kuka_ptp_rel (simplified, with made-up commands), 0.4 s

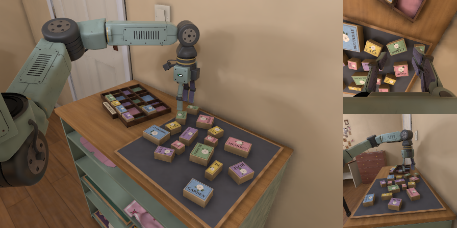R joints -34 112 92 89 67 88 -145, 761 -110 88, 0 0 -100, 100 3 0, 63. Torso joints 577. Base. Camera 107 -429 494, 73 42 -53, 50 -87 0

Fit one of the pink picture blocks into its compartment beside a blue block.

PTP_REL {A1 10.22, A2 -1.66, A3 2.55, A4 -5.63, A5 1.40, A6 -0.40, A7 -10.39}
SET_torso({t1 1.2})
